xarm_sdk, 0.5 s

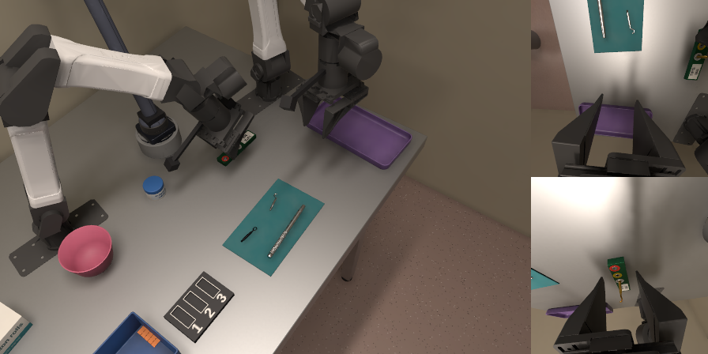R 150 76 833, -4 43 -90, -99 -13 -1, 52. L 306 203 930, 11 -7 -99, -99 5 -11, 52. Camera 710 -277 1604, -46 38 -80, 69 73 -4
right.set_servo_cartesian([150.4, 76.4, 832.7, -179.1, 25.9, -81.9])
right.set_gripper_position(589)
left.set_servo_cartesian([305.9, 202.8, 930.1, -173.6, -3.7, -93.1])
left.set_gripper_position(589)

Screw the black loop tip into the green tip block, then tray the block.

right.set_servo_cartesian([152.1, 75.0, 814.5, -179.1, 25.9, -81.9])
left.set_servo_cartesian([305.7, 202.5, 929.9, -173.6, -3.7, -93.1])
